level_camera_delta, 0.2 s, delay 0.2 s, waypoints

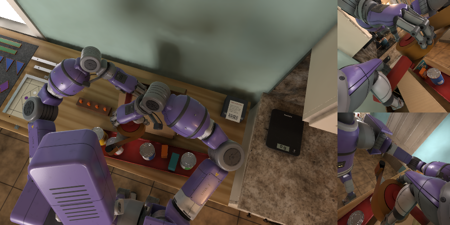R -135 800 244, 0 100 0, -100 0 -8, 96, tips 16 -12 123, 21 108 122, 5 105 126, -12 101 123. L -146 842 386, 14 99 5, -91 11 40, 66, tips 14 -6 125, 21 -87 125, 4 -87 125, -13 -89 121. Base. Camera 1219, 1 94 34, 100 -1 0

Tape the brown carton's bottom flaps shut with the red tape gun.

R499498499500500500490t497536501i498466505m501474499r502494501 L500532500499500500501t500500500i500500500m500500500r500500500 B500500500
